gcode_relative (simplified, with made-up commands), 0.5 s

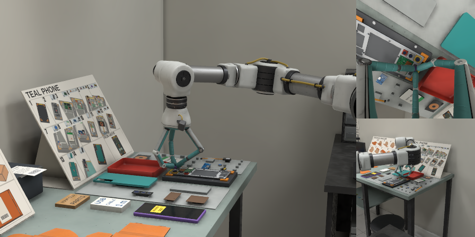R 636 -141 5, 4 -6 -100, 100 -1 4, 6, tips 0 -9 167, 9 5 167, -9 5 168. Base. Camera 153 1343 476, 30 -94 -19, -95 -30 0

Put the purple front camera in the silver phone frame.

G91 G1 X1.3 Y-0.6 Z-7.0 A-1.4 B-2.3 C0.0 S0.0
